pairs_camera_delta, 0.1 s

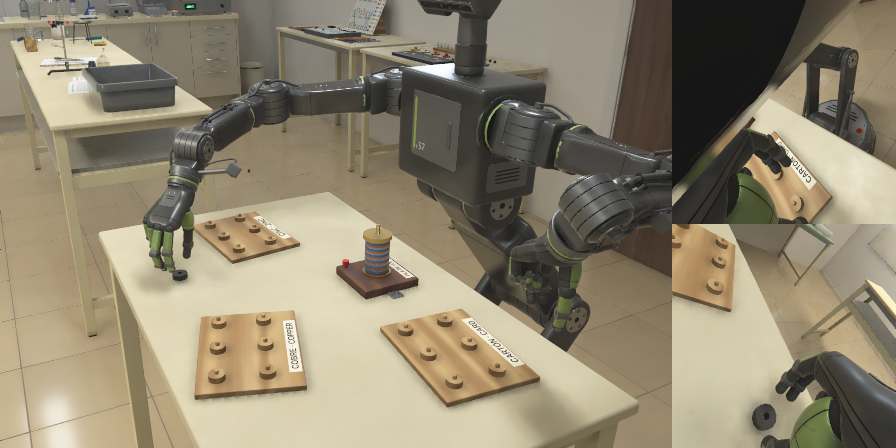R -311 68 1273, -1 92 39, -39 36 -85, 46, tips 15 17 124, 24 77 125, 6 77 125, -10 40 66, -21 39 59. L 300 119 924, -1 92 39, 13 39 -91, 55, tips 15 -12 124, 24 -81 125, 7 -82 126, -9 -40 66, -21 -39 59. Base. Camera 605, 0 -92 -39

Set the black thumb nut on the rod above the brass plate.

R: position x=+1 y=+6 z=+1 grip=+1 thumb thumb_x=+0 thumb_y=+0 thumb_z=+0 index index_x=+0 index_y=+0 index_z=+0 middle middle_x=+0 middle_y=+0 middle_z=+0 ring ring_x=+0 ring_y=+0 ring_z=-1 little little_x=+1 little_y=+0 little_z=+0 | L: grip=+1 thumb thumb_x=+0 thumb_y=+1 thumb_z=+0 middle middle_x=+0 middle_y=+0 middle_z=+0 ring ring_x=+0 ring_y=+0 ring_z=-1 little little_x=-1 little_y=+0 little_z=+0 | base forward=+0 left=+0 turn_left=+0.0
